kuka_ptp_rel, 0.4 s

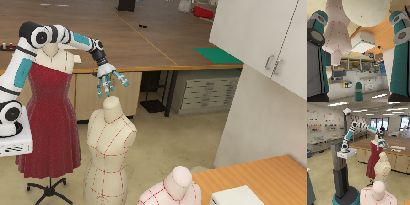R joints -30 21 93 -41 67 69, 628 155 1362, 37 -48 -80, 82 -24 52, 158, tips 0 -90 147, 86 -28 147, 53 73 147, -53 73 147, -86 -28 147. Torso joints 905. Camera 45 -1356 2149, 43 78 -46, 90 -41 15

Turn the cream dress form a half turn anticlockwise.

PTP_REL {A1 -5.26, A2 10.35, A3 -10.47, A4 3.00, A5 7.08, A6 13.68}
